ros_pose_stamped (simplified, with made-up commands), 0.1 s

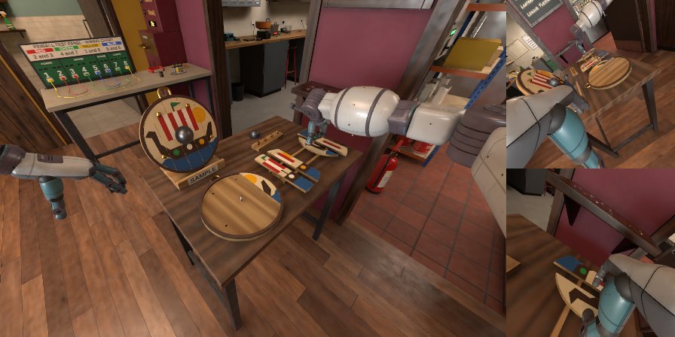R 832 -607 876, 0 1 -100, 38 -93 -1, 32, tips 23 22 136, 24 94 138, 9 54 93. L 708 238 970, 0 0 -100, -30 96 0, 119, tips 21 14 152, 30 -130 154, 6 -130 154. Base. Head -23 41. Camera 221 -32 1382, 70 -29 -65, -39 -92 0
right_pose: {position: {x: 0.8315, y: -0.6073, z: 0.8757}, orientation: {x: -0.981, y: -0.192, z: -0.003, w: 0.004}}
right_gripper: {position: 0.0316}
right_thumb: {thumb_x: 0.0234, thumb_y: 0.0222, thumb_z: 0.1364}
right_index: {index_x: 0.0242, index_y: 0.0944, index_z: 0.1379}
right_middle: {middle_x: 0.0088, middle_y: 0.0540, middle_z: 0.0927}
left_pose: {position: {x: 0.7081, y: 0.2383, z: 0.9701}, orientation: {x: -0.150, y: 0.989, z: 0.000, w: 0.002}}
left_gripper: {position: 0.1190}
left_thumb: {thumb_x: 0.0214, thumb_y: 0.0136, thumb_z: 0.1519}
left_index: {index_x: 0.0299, index_y: -0.1297, index_z: 0.1536}
left_middle: {middle_x: 0.0058, middle_y: -0.1302, middle_z: 0.1545}
base: {forward: 0.0000, left: 0.0000, turn_left: 0.000}
head: {pan: -0.398, tilt: 0.712}

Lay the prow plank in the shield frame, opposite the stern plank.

right_pose: {position: {x: 0.8320, y: -0.6087, z: 0.8626}, orientation: {x: -0.983, y: -0.185, z: -0.002, w: 0.000}}
right_gripper: {position: 0.0319}
right_thumb: {thumb_x: 0.0233, thumb_y: 0.0221, thumb_z: 0.1364}
right_index: {index_x: 0.0242, index_y: 0.0944, index_z: 0.1380}
right_middle: {middle_x: 0.0088, middle_y: 0.0540, middle_z: 0.0928}
left_pose: {position: {x: 0.7074, y: 0.2381, z: 0.9707}, orientation: {x: -0.150, y: 0.989, z: -0.001, w: 0.002}}
left_thumb: {thumb_x: 0.0214, thumb_y: 0.0135, thumb_z: 0.1519}
left_index: {index_x: 0.0299, index_y: -0.1296, index_z: 0.1536}
left_middle: {middle_x: 0.0058, middle_y: -0.1301, middle_z: 0.1545}
base: {forward: 0.0001, left: 0.0000, turn_left: 0.000}
